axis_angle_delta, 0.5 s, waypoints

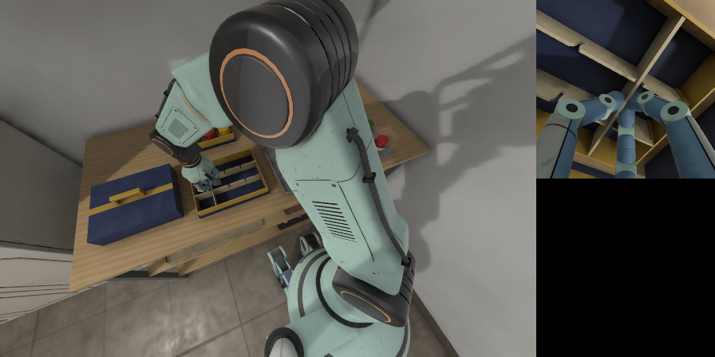R 386 268 865, -1 -3 -100, 1 100 -3, 0, tips 0 -10 146, 6 4 146, -6 4 146. Base. Camera 36 185 1433, 44 -19 -88, -39 -92 0

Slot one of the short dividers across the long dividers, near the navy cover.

position: 0.0 0.0 -0.1; gripper: 2.4; thumb: 0.0 -1.3 0.0; index: 1.2 0.6 0.1; middle: -1.1 0.6 0.0
